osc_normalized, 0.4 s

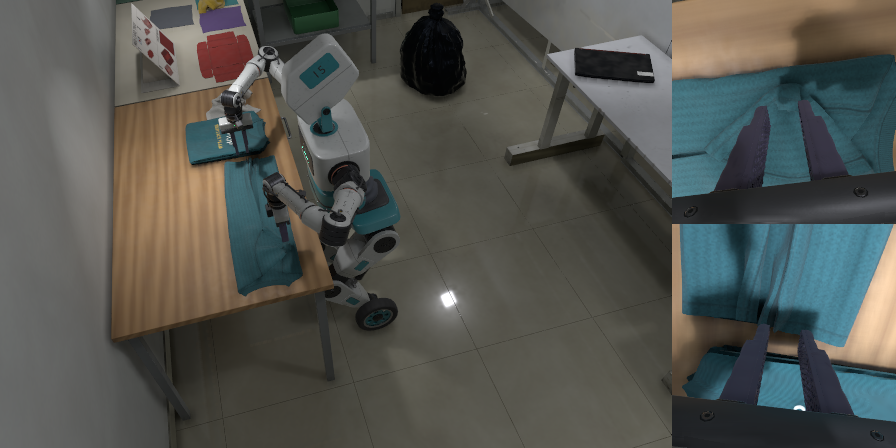R 366 -284 84, 1 0 -100, 100 -4 1, 30. L 302 228 85, 0 0 -100, 4 100 0, 30. Base. Camera 408 1516 1580, -15 -64 -75, -96 28 -5

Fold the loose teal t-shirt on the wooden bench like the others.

[0.000, 0.000, 0.000, 0.000, 0.000, 0.000, 0.53, 0.011, 0.012, -0.084, 0.000, 0.000, 0.000, 0.47, 0.000, 0.000, 0.000]
